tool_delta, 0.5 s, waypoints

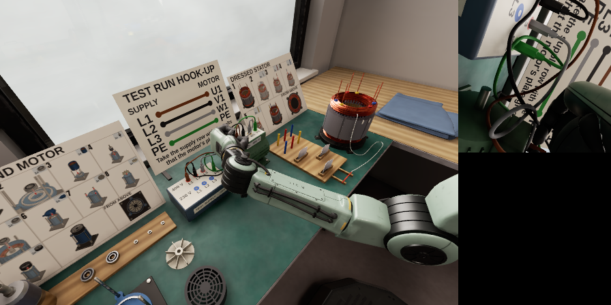R 1 418 573, 48 23 85, -87 4 49, 0, tips 21 42 128, 24 70 130, 8 52 86, -13 49 76. Camera 1362, -4 65 76, 100 7 0

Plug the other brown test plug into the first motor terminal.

R481499496499523504512t502493501i498509500m500500504r500500504
